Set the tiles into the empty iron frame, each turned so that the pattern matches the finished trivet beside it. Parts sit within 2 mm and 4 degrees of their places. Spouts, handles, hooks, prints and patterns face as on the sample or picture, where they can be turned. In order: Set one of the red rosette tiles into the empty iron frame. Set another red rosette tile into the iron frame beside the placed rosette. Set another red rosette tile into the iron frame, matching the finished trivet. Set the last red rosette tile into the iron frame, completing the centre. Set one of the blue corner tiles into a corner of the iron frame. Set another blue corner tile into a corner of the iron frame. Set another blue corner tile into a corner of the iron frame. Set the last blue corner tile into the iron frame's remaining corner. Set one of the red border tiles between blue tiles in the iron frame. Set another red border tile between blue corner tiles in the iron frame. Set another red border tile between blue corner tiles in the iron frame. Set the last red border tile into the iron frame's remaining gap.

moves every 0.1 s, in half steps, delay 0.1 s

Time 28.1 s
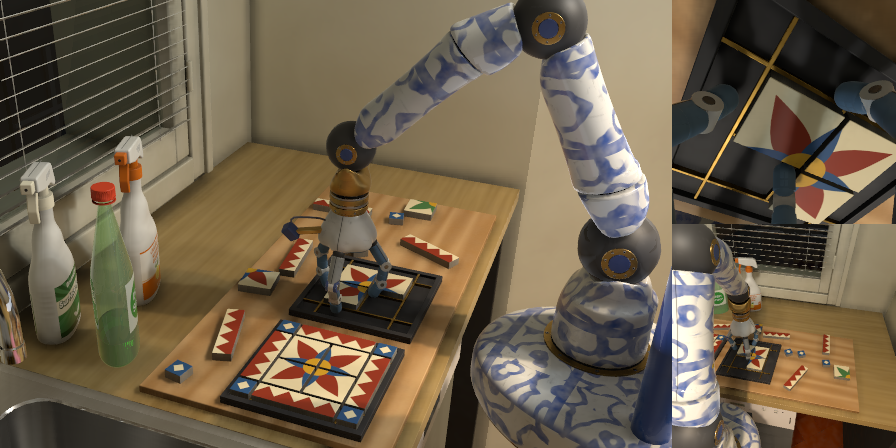C526 R508668530501600500533499594074t500457646i540523647m460523647e569554516

R484470505
R466470512500496500500i499500500
R442476520500494500500
R418488529500492500500
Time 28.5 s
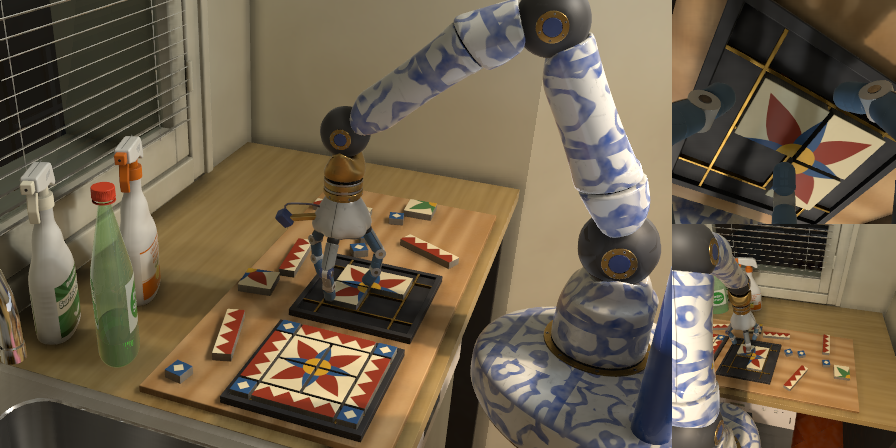C526 R503661531501600500532499595072t500456646i539522647m462522647e567555517

R399500534500490500500
R396508537501488502500
R404514533501488502500
R424518527500492503500e443552528
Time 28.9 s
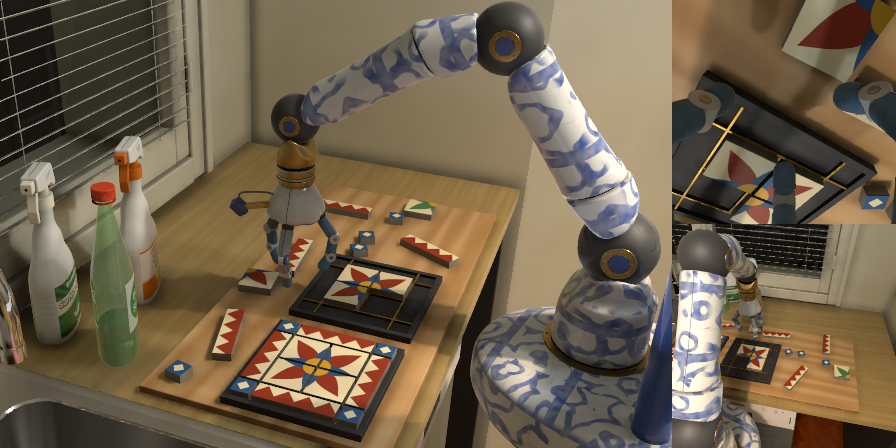C526 R482662538502600500524499597072t500456646i538522647m462522647e551566522

R447520520500494503500
R470516511
R487508503
hold
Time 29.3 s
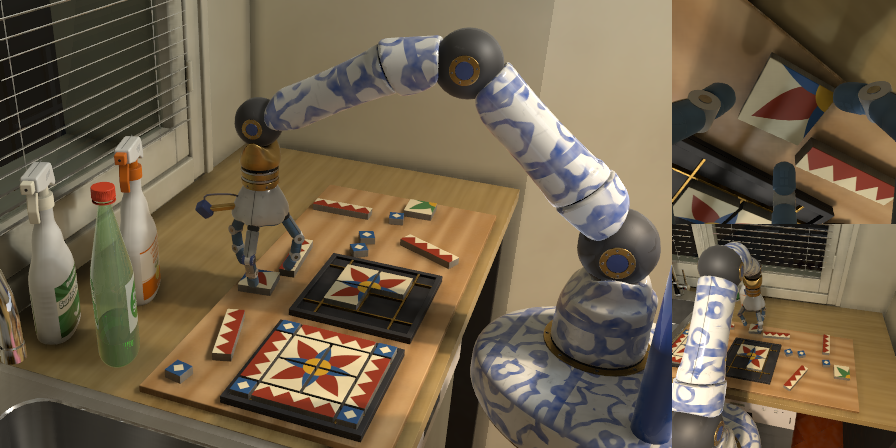C526 R472665541501600500521500598072t500456646i538522647m462522647e545572525

hold
hold
R500508500
R500516500
